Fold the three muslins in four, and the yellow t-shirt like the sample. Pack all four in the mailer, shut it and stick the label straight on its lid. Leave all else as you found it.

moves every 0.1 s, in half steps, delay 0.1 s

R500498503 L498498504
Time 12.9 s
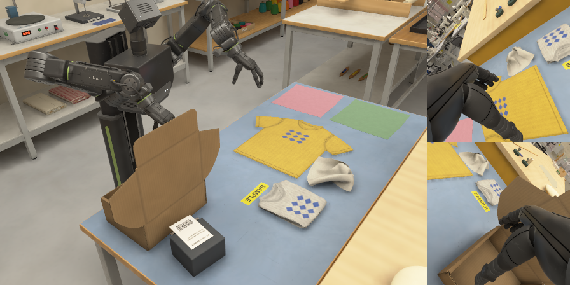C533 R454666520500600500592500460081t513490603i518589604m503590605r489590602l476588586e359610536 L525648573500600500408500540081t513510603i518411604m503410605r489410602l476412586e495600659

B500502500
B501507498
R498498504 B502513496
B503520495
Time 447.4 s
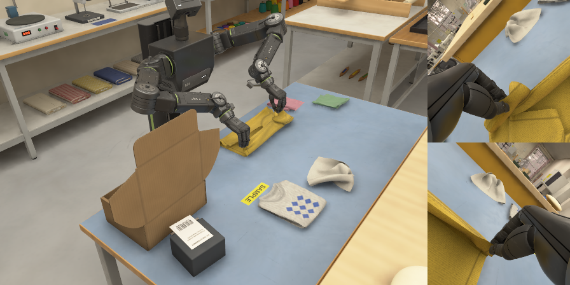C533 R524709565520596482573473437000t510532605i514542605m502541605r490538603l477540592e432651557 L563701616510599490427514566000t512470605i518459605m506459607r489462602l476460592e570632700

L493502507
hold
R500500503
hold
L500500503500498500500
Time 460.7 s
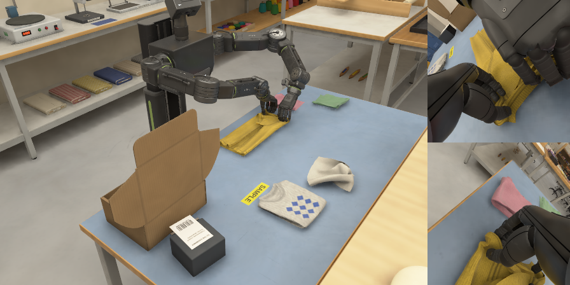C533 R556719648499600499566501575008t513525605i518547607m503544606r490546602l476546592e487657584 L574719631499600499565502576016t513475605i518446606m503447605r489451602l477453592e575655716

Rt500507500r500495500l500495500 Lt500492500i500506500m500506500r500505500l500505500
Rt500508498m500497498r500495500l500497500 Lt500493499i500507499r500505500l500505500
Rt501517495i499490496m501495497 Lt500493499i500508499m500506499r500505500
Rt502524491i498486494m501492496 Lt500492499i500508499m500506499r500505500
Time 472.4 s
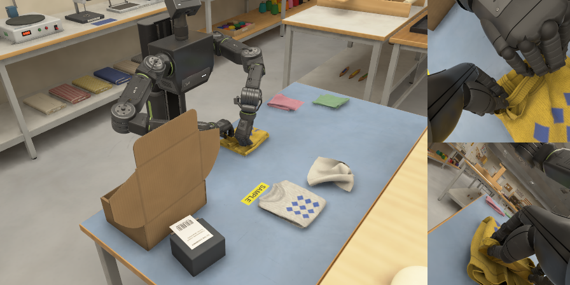C533 R506713590533586538557450565000t513528605i520541605m502540606r489538603l477540592e408672562 L524713574528591532560458568000t514464605i519453607m504455606r489462602l477460592e538653648

hold
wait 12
R497496497493500507500e504486496 L499498499493500504500
R495494491487500512500t502520493i497491496m501497497r500504500l499503501e507476493 L497498491487500509500t501482492i497511495m500503497r500496500l499497500
R492494488481500518500t501505497i498504500m500509500r499512501l498512501 L495498491485500514500t500499498i498499499m499493500r499488501l497489501e515522510
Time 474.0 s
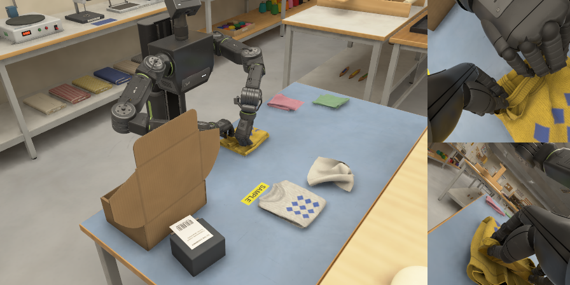C533 R506713590532587537557451566000t513528605i520541605m502540606r489538603l477540592e409671562 L524713574527591531560459569000t514464605i519453607m504455606r489462602l477460592e538653648

R490496490481500518500t500491500i499518501m501519500r498523502l499521500 L492498491484500515500t499516500i499485500m499488500r499480501l498481501e518526513
R489498491480500516500t500487500i500519501m501519500r500516500l501519499 L490498490484500515500t500520500i500486499m500486500r500483500l500482500e516526515
R489498491481500515500t500485500i499519498m502513499r501509499l501511499 L490498490484500512500t500519500i500488499m500489500r501491499l502488499
R489498491483500514500t500493500i499508499m501506499r501506498l501506499 L489500491485500511500t500509500r501493499l501493499
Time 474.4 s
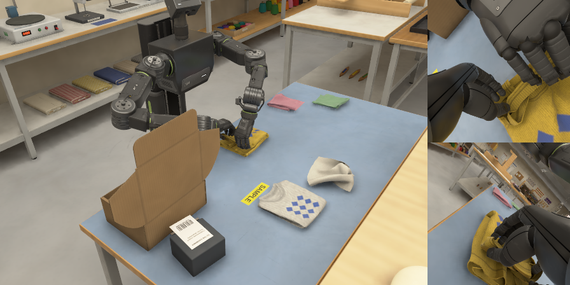C533 R504713587523594527561465571021t512522605i518555606m503556606r488557604l475559592e410667561 L523713571519596522563471572020t513475605i518442606m503444605r489444603l475443593e542657650

R489498491485500514500t500498500l501503500 L489498491485500511500i500499500l501496499
R489500491485500514500i500499500 L489500491487500512500
R490498490485500514500t500501500 L490500490488500511500
R490498490484498512500 L489500491488500511500
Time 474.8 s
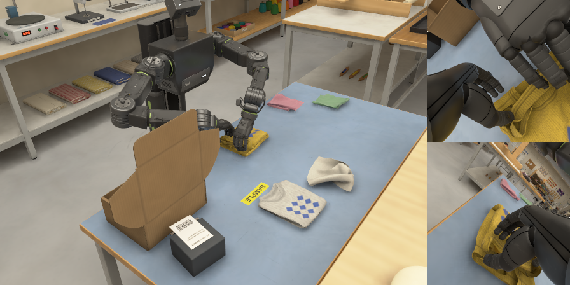C533 R502713585515597517564478573035t512515604i517563605m504562605r489563602l477564592e410665560 L521713569512598513565482574034t513484605i518438606m503438605r489437602l476436592e544659652

R490500490484500512500 L489500491488500511500
R489500491485500511500 L489500491487500509500
R488498490487500512500 L489500491488500508500
R488500490487500512500 L488500490490500510500
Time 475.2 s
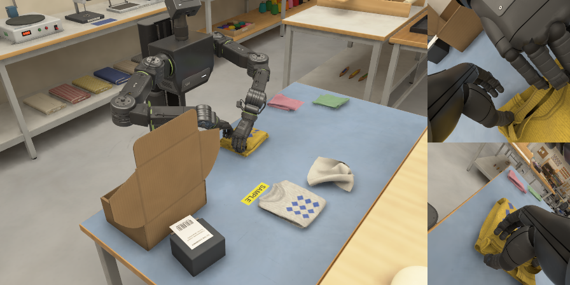C533 R500713582507599508565490575034t512516604i517562605m504562605r489563602l477565592e410663560 L518713566506600506566492575034t513484605i518438606m503438605r489437602l477435591e544662653

R490500490488500511500 L489500491490500510500
R495500494 L492500494
hold
R499498501497500500500
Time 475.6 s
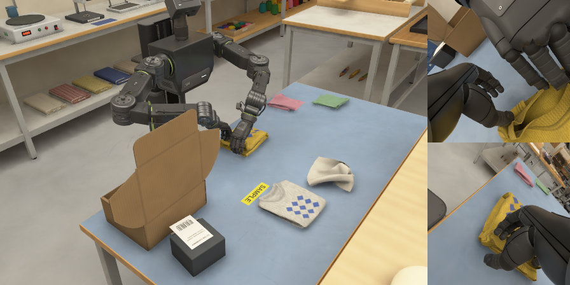C533 R498713580501600501565498576034t512516604i517562605m504562605r489563602l477565592e411662560 L517713564501600501566499575034t513484605i518438606m503438605r489437602l477435591e544664653

hold
hold
hold
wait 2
R496486501501502501500 L497486500499496501500
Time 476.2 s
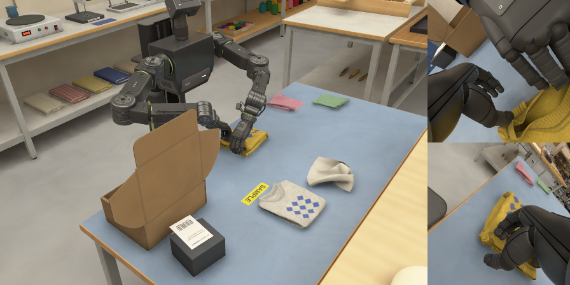C533 R498713580501600500565500576034t512516604i517562605m504562605r489563602l477565592e411662560 L516713564500600500566500575034t513484605i518438606m503438605r489437602l477435591e544664653

R492472497501506501500 L494472497499494501500
R489460491500510500500 L497460497500488500500
R488456490500514500500 L500456500500484500500
R489460488499522501500 L511458506500474500500
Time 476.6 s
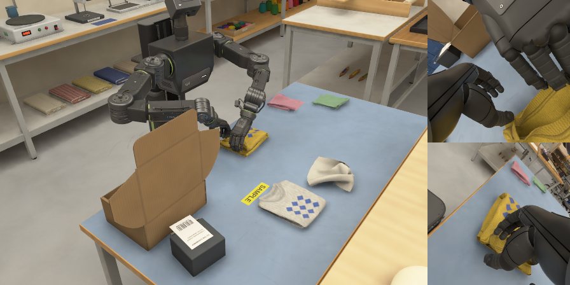C533 R496708579500600500569499573034t512516604i517562605m504562605r489563602l477565592e409660560 L516709563500600500562500578034t513484605i518438606m503438605r489437602l477435591e545662653

R493466487499528501500 L521464516499466501500e530464521
R496468484500532500500 L535466525500462500500e539456530
R496466481500534500500 L544466533500460500500
R495464477500536500500 L554464540500460500500
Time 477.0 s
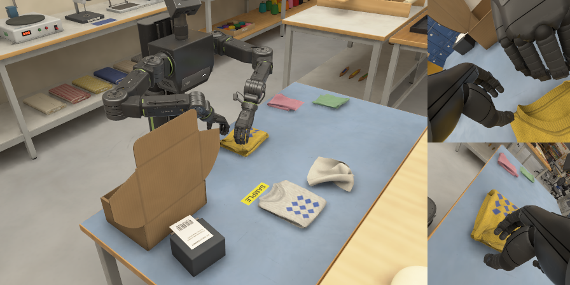C533 R495702576500600500580500560034t512516604i517562605m504562605r489563602l477565592e405657561 L520702565500600500544500590034t513484605i518438606m503438605r489437602l477435591e550656657

R495460474500534500500 L561462544500460500500
R495460474500532500500 L566460550500462500500
R494462473500532500500 L569460550500464500500
R495464474500528500500 L565464549501468501500e532466552
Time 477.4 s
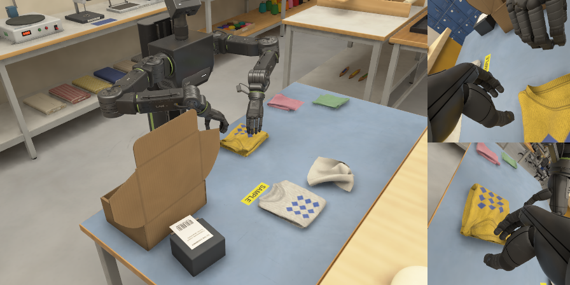C533 R494695570500600501591500541034t512516604i517562605m504562605r489563602l477565592e401656563 L531695573500600499521501598034t513484605i518438606m503438605r489437602l477435591e558648666

R495468477500524500500 L559468543501472501500
R496472481499520501500 L548472537500478500500
R498478486499516501500 L537478528500484500500
R499486493 L522488518
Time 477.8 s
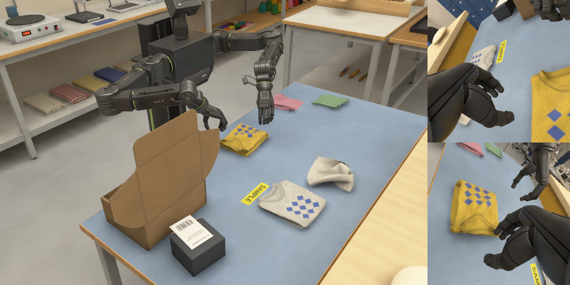C533 R493690566500600501596500527034t512516604i517562605m504562605r489563602l477565592e398654563 L542690580500600499504501600034t513484605i518438606m503438605r489437602l477435591e564642675

L510494510501496499500
hold
L500498503
hold
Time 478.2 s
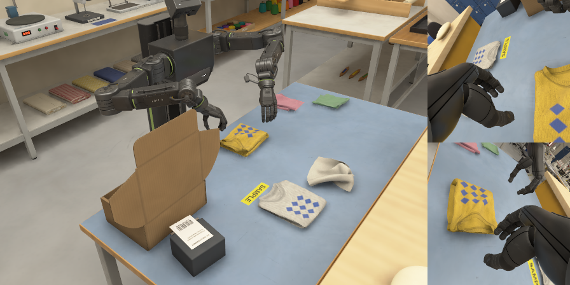C533 R493689565499600500597500525034t512516604i517562605m504562605r489563602l477565592e398654564 L544689581500600500501500600034t513484605i518438606m503438605r489437602l477435591e565641677

B501501500
B505507500
B512518500
B520530500
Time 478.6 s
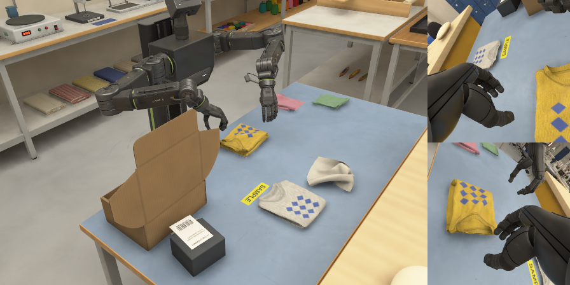C533 R495689565500600500597500525034t512516604i517562605m504562605r489563602l477565592e400654564 L545689582501600500501500600034t513484605i518438606m503438605r489437602l477435591e566641678

B527540501
B531545501
B532547500
L493498501500500500500 B530544500
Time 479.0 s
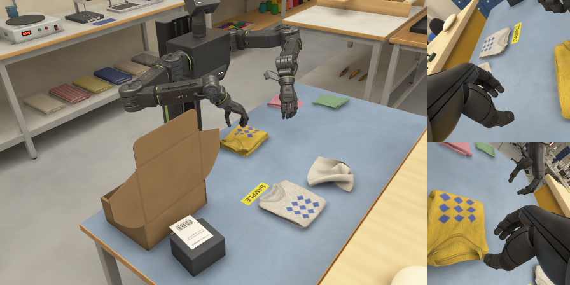C533 R517689572499600500597501525034t512516604i517562605m504562605r489563602l477565592e419654568 L568689588500600500501500600034t513484605i518438606m503438605r489437602l477435591e585642683

L493496501 B526538500
B519528501
B511516501
hold
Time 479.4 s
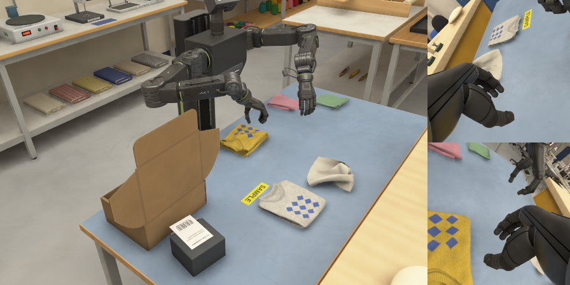C533 R534689576499600500597501525034t512516604i517562605m504562605r489563602l477565592e438654574 L584689592500600500501500600034t513484605i518438606m503438605r489437602l477435591e604641688

hold
hold
hold
hold
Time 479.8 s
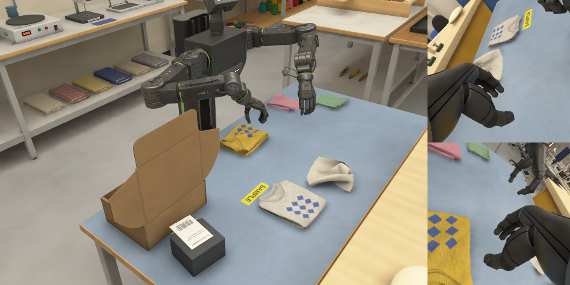C533 R534689576500600500597500525034t512516604i517562605m504562605r489563602l477565592e439654574 L584689592500600500501500600034t513484605i518438606m503438605r489437602l477435591e606641688

hold
hold
hold
R511500500500506500500t500499500i500501500m500501500l500501500 L507500507500498500500i500499500m500499500r500499500l500499500
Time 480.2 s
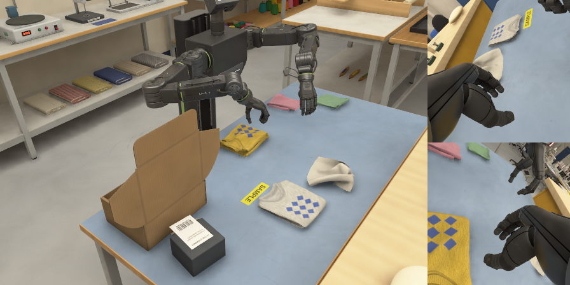C533 R535689576499600500597500525034t512516604i517562605m504562605r489563602l477565592e440654574 L585689592500600500501500600034t513484605i518438606m503438605r489437602l477435591e606641688

R526500495499514499500 L517500512
R543502490500522497500 L526502516500496500500
R553504486499528496500 L532502519500494500500
R560506485499534496500 L537502522500494500500
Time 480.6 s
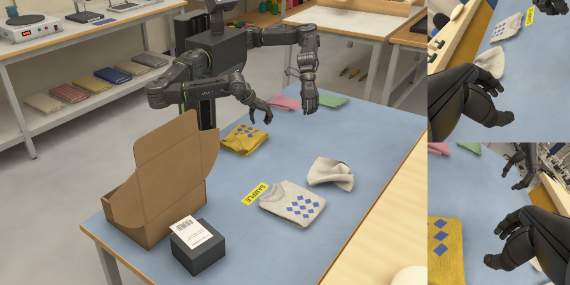C533 R539689575500600500598500518035t512515604i517563605m504563605r489563602l477565592e443654573 L587689594500600500500500600035t513484605i518437606m503437605r489436602l477435591e607642690

R567506484499538496500 L540504525500494500500
R568506482499540496500 L540504525500492500500
R568506482497540494500 L542504524500492500500
R566508482497542494500 L540504523500492500500
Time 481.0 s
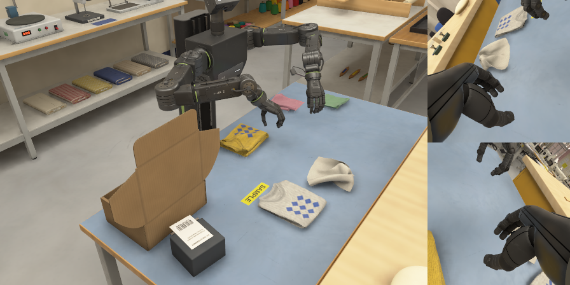C533 R552691571502600500600498493035t512515604i517563605m504563605r489563602l477565592e452655570 L595690598500600500495500600035t513484605i518437606m503437605r489436602l477435591e609643695

R561508484497542494500 L536504521500492500500
R560508482497542494500 L535504520500492500500
R557508482496540496500e562500494 L535506517500492500500e505500514
R554510482496540496500e562498496 L535506517500492500500
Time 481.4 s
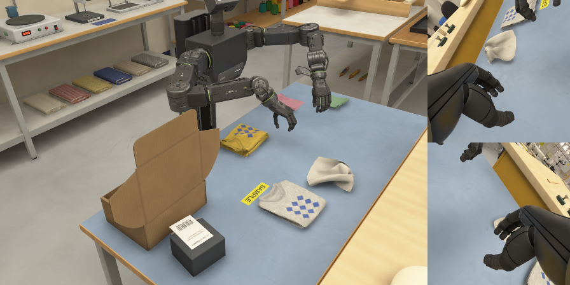C533 R563693567505600498594495468035t512515604i517563605m504563605r489563602l477565592e463656568 L602691601500600500490500599035t513484605i518437606m503437605r489436602l477435591e611644699

R550510483496542496500 L533504515499492499500
R547510483497542494500 L531504512499492499500
R547510480497542494500 L529504511500492500500
R547514480497540497500 L529506511500492500500
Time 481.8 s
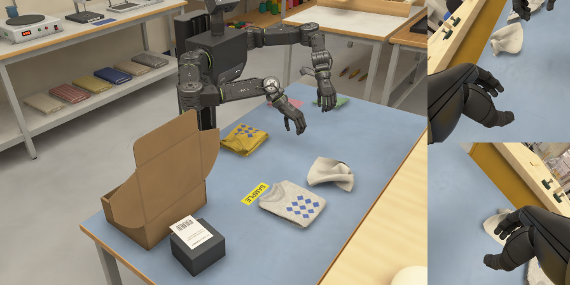C533 R572694564506600496585493448035t512515604i517563605m504563605r489563602l477565592e473656568 L608692603500600500486500599035t513484605i518437606m503437605r489436602l477435591e611644701

R549516479499540499500 L531508509500492500500
R547516480497542500500 L529508508500492500500
R546518479497542500500e573494517 L531508507500492500500
R542518480497542500500e573484519 L528508507500492500500
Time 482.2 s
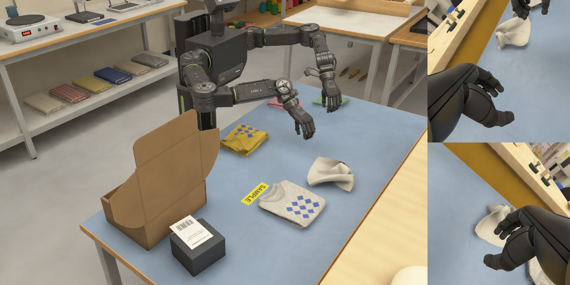C533 R581698559506600494567492426035t512515604i517563605m504563605r489563602l477565592e486657570 L614694605500600500480500598035t513484605i518437606m503437605r489436602l477435591e612645703

R542518480497542497500e573480522 L528508507500494500500
R537520481496542498500e574486526 L527508505500492497500
R536520480497540500500e573486531 L524508502500492497500e499504496
R529520481497538500500e568486532 L521508499500492500500e497502494
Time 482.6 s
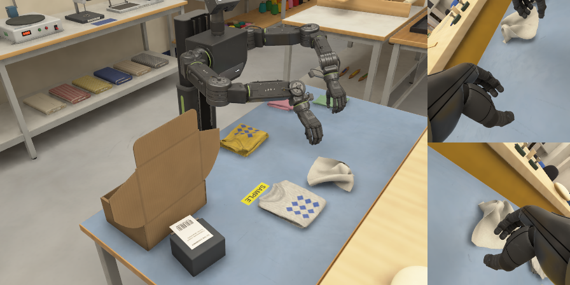C533 R589702556504600492545491411035t512515604i517563605m504563605r489563602l477565592e498654573 L620696605500600500475500597035t513484605i518437606m503437605r489436602l477435591e612646703

R523516484499534499500e561488533 L518508499500494500500e499508493
R517514489499528499500e550492527 L513506499500494500500e497504491
R512510492497522500500e542494527 L507504499e499508493
R506504495497514500500 Le499506493
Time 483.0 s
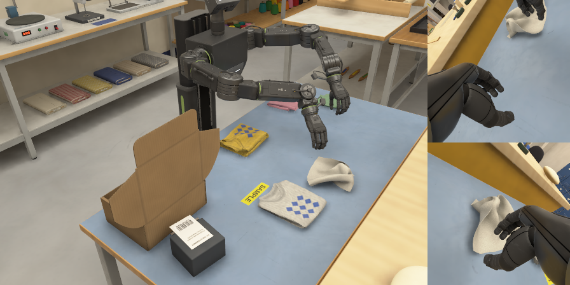C533 R593705553503600491528490405035t512515604i517563605m504563605r489563602l477565592e509652578 L623697605500600500472500596035t513484605i518437606m503437605r489436602l477435591e612647702

R501500499 L500500500
hold
hold
hold
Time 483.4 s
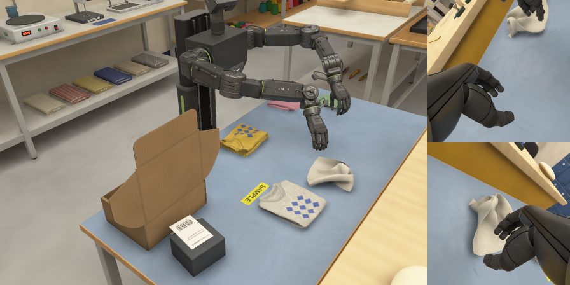C533 R594705552502599490522489403035t512515604i517563605m504563605r489563602l477565592e512651580 L623698605500600500471500596035t513484605i518437606m503437605r489436602l477435591e612647702

hold
hold
R497498500
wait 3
R497508497503504500500
R499518493506510500500
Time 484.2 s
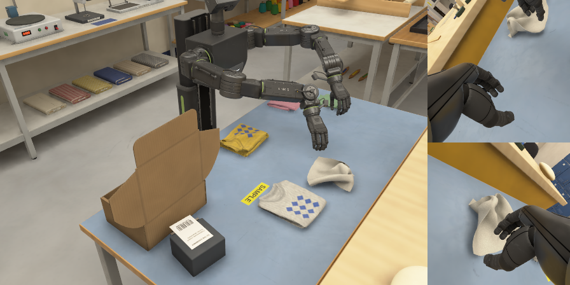C533 R594706552502599490522489403035t512515604i517563605m504563605r489563602l477565592e512651580 L623698605500600500471500596035t513484605i518437606m503437605r489436602l477435591e612647702

R500530489511516500500e528510518 Le499504496
R500536486513520502500e532506525
R500538489513518502500e536508527
R500538494508514500500e530516521
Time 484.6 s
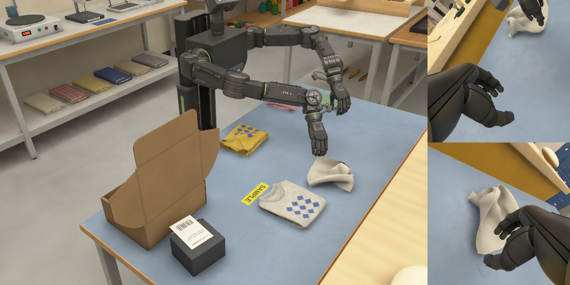C533 R594712550501600497513496401035t512515604i517563605m504563605r489563602l477565592e515652583 L623698605500600500471500596035t513484605i518437606m503437605r489436602l477435591e612647702

R499536499506510500500
R497530500
R496518501
hold
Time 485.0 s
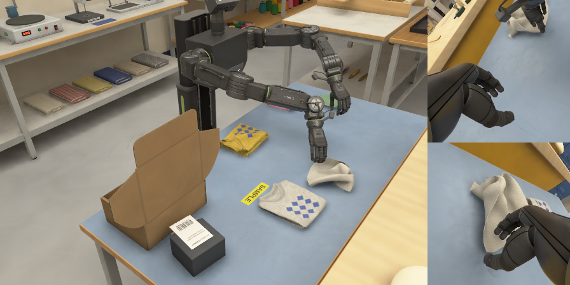C533 R594718549500600500507500400035t512515604i517563605m504563605r489563602l477565592e519655585 L623698605500600500471500596035t513484605i518437606m503437605r489436602l477435591e612647702

R497500503
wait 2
R499500501
R499504501
R499506501
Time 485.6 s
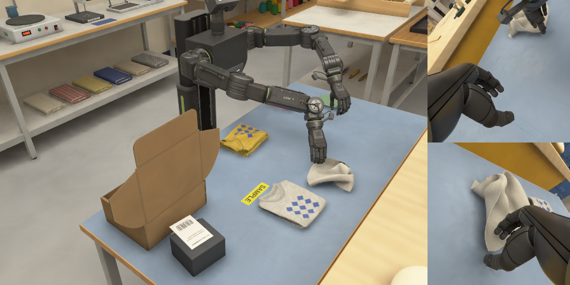C533 R594719549500600500507500400035t512515604i517563605m504563605r489563602l477565592e519656585 L623698605500600500471500596035t513484605i518437606m503437605r489436602l477435591e612647702

R497508503
R497508503
R497508503
R499510501
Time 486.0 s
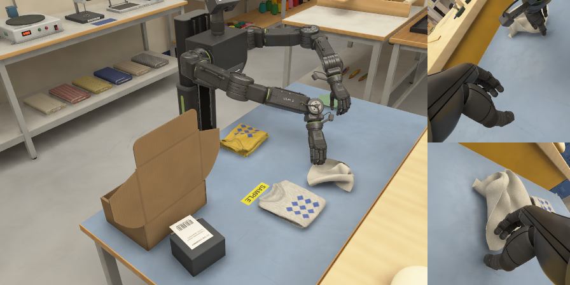C533 R594720549500600500507500400035t512515604i517563605m504563605r489563602l477565592e519657586 L623697605500600500471500596035t513484605i518437606m503437605r489436602l477435591e612647702

hold
R497508500i500500501
hold
hold
R497508503m500501501
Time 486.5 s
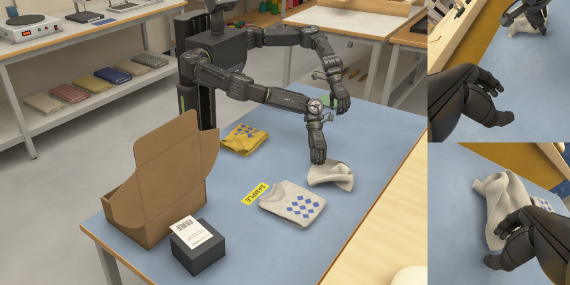C533 R594720549500600500507499400035t512515604i517563605m504563605r489563602l477565592e519657586 L623697605500600500471500596035t513484605i518437606m503437605r489436602l477435591e612647702

Rt501501500i501501500
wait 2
Rt500505500i500495500m500495500r500495500l500496500
R497508500
R499506499t500505500m500495500r500495500l500496500
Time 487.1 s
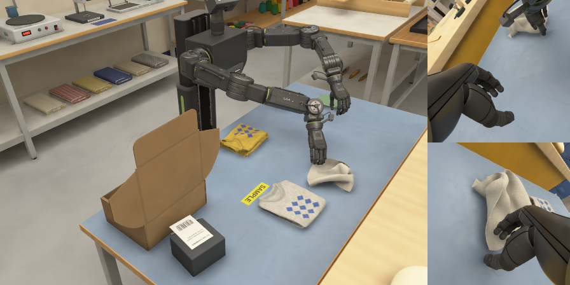C533 R594720549500600499507499400034t512516604i518563605m504562605r489562602l477564592e519657586 L623697605500600500471500596035t513484605i518437606m503437605r489436602l477435591e612647702

R497506497t500505500i500495500m500495500r500495500l500496500
Rt500505500i500495500m500495500r500495500l500496500
R497506497t500505500i500495500m500495500r500495500l500495500
Rt500505500i500495500m500495500r500495500l500495500
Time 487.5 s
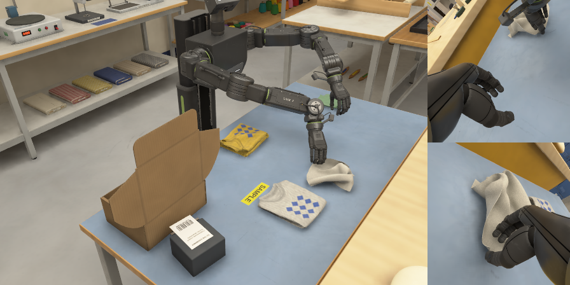C533 R595720548500600500507500400022t512521605i518557605m504555605r489554602l477558592e519657586 L623697605500600500471500596035t513484605i518437606m503437605r489436602l477435591e612647702

R497508497t500505500i500495500m500495500r500495500l500494500
Rt500506500i500495500m500495500r500495500l500494500
Rt500508499i500494500m500495500r500495500l500494500
Rt500509499i500494500m500495500r500495500l500494500
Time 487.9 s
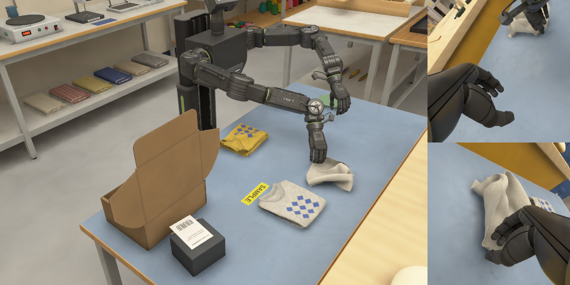C533 R595720548500600500507500400015t512522605i518551606m504549605r489548602l477551592e520657586 L623697605500600500471500596035t513484605i518437606m503437605r489436602l477435591e612647702

R497506497t501510499i500494500m500495500r500495500l500494500
Rt501509499i500494500m500495500r500495500l501494500
R497508503t500506500i500494499m500495500r500495500l501494500
Rt500505500i500494498m500495500r500495500
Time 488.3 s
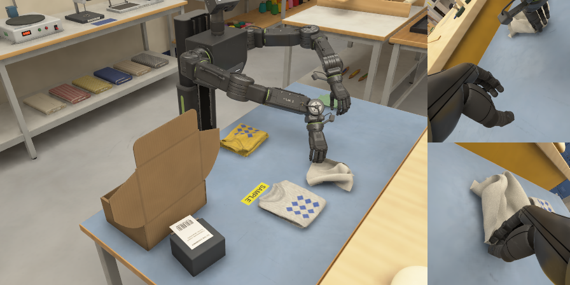C533 R595720547500600500507500400000t513531605i518544606m504543605r489542602l477543592e520657586 L623698605500600500471500596035t513484605i518437606m503437605r489436602l477435591e612647702

Rt500506500
R497506503t500506498m500499499
Rt501514495i498491497m500497498
Rt502521491i498486495m500494497
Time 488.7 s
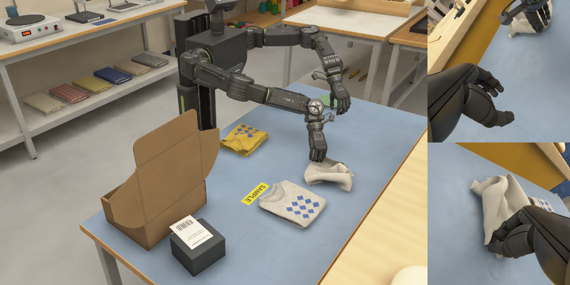C533 R595720548500600500507500400000t513533605i519543606m504540605r489538602l477540592e520657586 L623697605500600500471500596035t513484605i518437606m503437605r489436602l477435591e612647702

Rt502522490i498486494
R496506501t503518492
hold
hold
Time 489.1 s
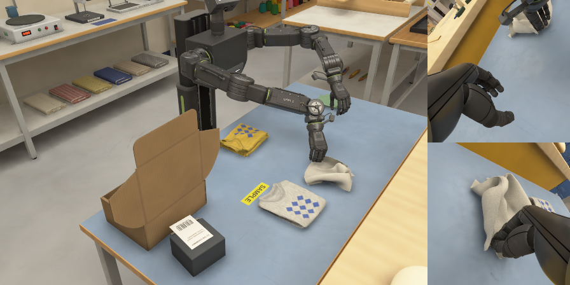C533 R595720548500600500507500400000t511539603i516541605m503538605r489538602l477540592e520657586 L623698605500600500471500596035t513484605i518437606m503437605r489436602l477435591e612647702

Rt504515493
hold
R497502503 L503500506
R498496504500498500500 L508500514
R501488513500494500500 L516498526500502500500
R504480521500492500500 L523498533500504500500
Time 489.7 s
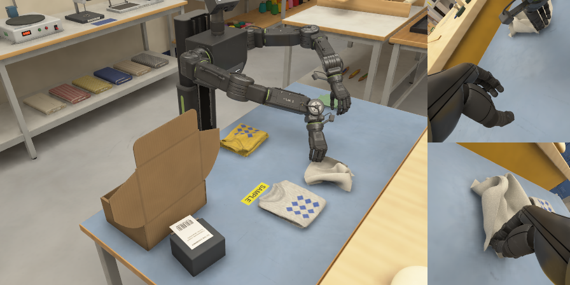C533 R595720548500600500507500400000t510540603i517541605m502538605r489538602l477540592e519657586 L624698606500600500471500596035t513484605i518437606m503437605r489436602l477435591e612647703

R506476533500486500500 L526498539
R507478540500480500500 L524500538500504500500e506500530
R510482548500472500500 L522500532
R511488556500470500500 L517498527500504500500
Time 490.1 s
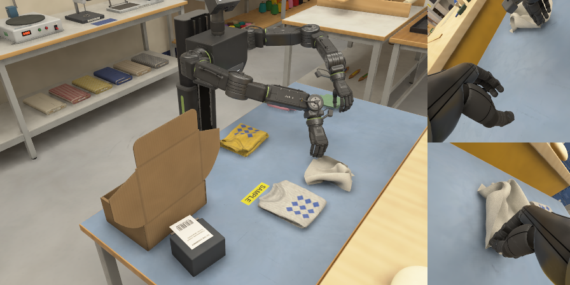C533 R596717552500600500514500401000t510540603i517541605m502538605r489538602l477540592e518654584 L628697611500600500473500596035t513484605i518437606m503437605r489436602l477435591e614648709

R511490558500470500500 L515498522
R512492560501472501500 L513498520
R511492558501476501500e503490503 L511500517
R510494554500480500500t503503499i500497499m501502499r500504500l500504499e507492504 L508500517500502500500
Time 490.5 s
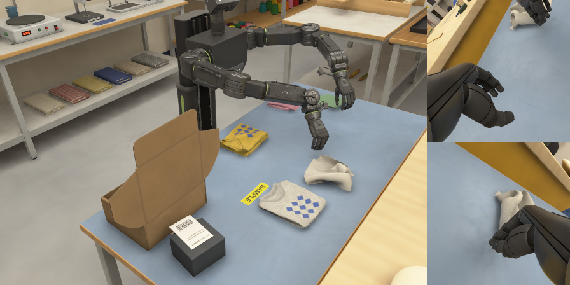C533 R598715561500600499531499405000t510540603i517541605m502538605r489538602l477540592e516652583 L632697615500600500475500597035t513484605i518437606m503437605r489436602l477435591e615648712

R507496546501484499500t502498500i501500500m501503500e503494503 L507500513
R504498537501486499500t501497500i501500500e506498503 L504498510
R503498524t501499500i501498500m500501501
Rt500501499
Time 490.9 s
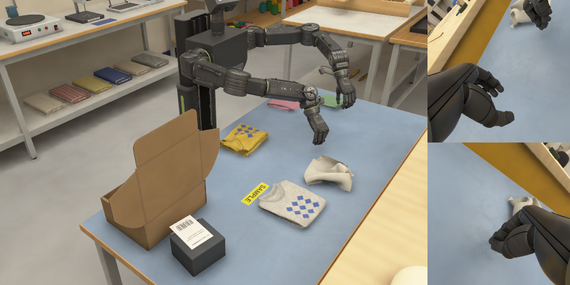C533 R600714571500600500544500410000t511538603i518543606m503540605r489541602l477544591e516650583 L634698618500600500476500597035t513484605i518437606m503437605r489436602l477435591e615649715

Rt500501499
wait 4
Rm499501500
Rt499500500
hold
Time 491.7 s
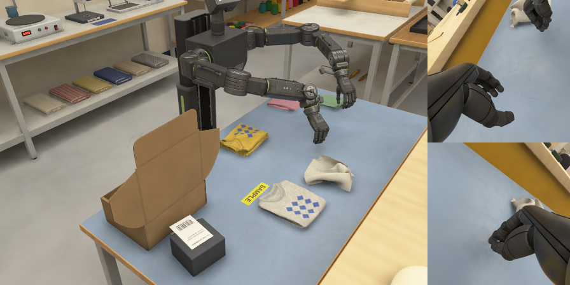C533 R601714573500600500545500411000t511538602i519543606m502540605r489542602l477544591e516650584 L634698618500600500476500597035t513484605i518437606m503437605r489436602l477435591e615649715

hold
R497492494500506500500t500499500i500499500m500502501r500501500l500500501
R496486487500512500500t500491501i501506501m499508501r500508501l498507502
R494478479500520500500t500481502i501516502m499518502r499518501l499514501e515486510
R494474473500526500500t500477501i500520501m500519501r500519500l500516500e521476516
